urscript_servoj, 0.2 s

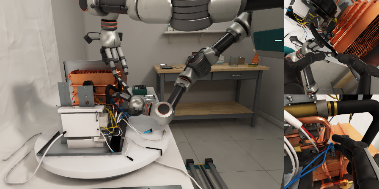R joints 52 -6 -112 37 -41 -75 136, 741 30 237, 98 -8 17, -18 -1 98, 4, tips 0 -10 145, 23 9 146, 0 12 147, -23 100 131. L joints 82 13 -67 48 -103 85 -15, 733 59 394, 16 -25 -96, 66 -70 29, 23, tips 0 21 129, 23 -103 129, 0 -20 131, -23 -102 129. Torso joints 842. Base. Camera 475 794 475, 16 -95 -26, -99 -16 -3
servoj([0.9082, -0.1131, -1.9582, 0.6523, -0.7070, -1.3056, 2.3806]) # right
rq_move(246) # right
set_thumb([0.000, -0.010, 0.145]) # right
set_index([0.023, 0.009, 0.146]) # right
set_middle([0.000, 0.012, 0.147]) # right
set_ring([-0.023, 0.100, 0.131]) # right
servoj([1.4304, 0.2315, -1.1683, 0.8403, -1.7900, 1.4780, -0.2683]) # left
rq_move(208) # left
set_thumb([0.000, 0.021, 0.129]) # left
set_index([0.023, -0.103, 0.129]) # left
set_middle([0.000, -0.020, 0.131]) # left
set_ring([-0.023, -0.102, 0.129]) # left
set_torso([0.842])
set_base([0.000, 0.000, 0.0000])

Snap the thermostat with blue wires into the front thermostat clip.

servoj([0.9046, -0.1135, -1.9546, 0.6622, -0.7101, -1.3188, 2.3763]) # right
rq_move(250) # right
set_middle([0.000, 0.010, 0.146]) # right
set_ring([-0.023, 0.100, 0.132]) # right
servoj([1.4300, 0.2318, -1.1678, 0.8382, -1.7895, 1.4777, -0.2706]) # left
rq_move(207) # left
set_middle([0.000, -0.019, 0.131]) # left
set_ring([-0.023, -0.103, 0.129]) # left
